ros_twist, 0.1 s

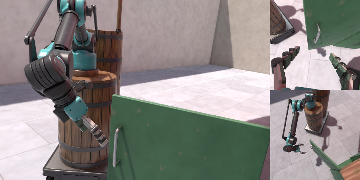R 975 164 706, -37 42 -83, 75 66 0, 104. Camera 1607 262 1032, -97 3 -26, 1 100 8

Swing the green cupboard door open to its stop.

twist: {linear: {x: 0.004, y: -0.009, z: 0.008}, angular: {x: 0.00, y: 0.00, z: 0.00}}
gripper: {position: 0.116}
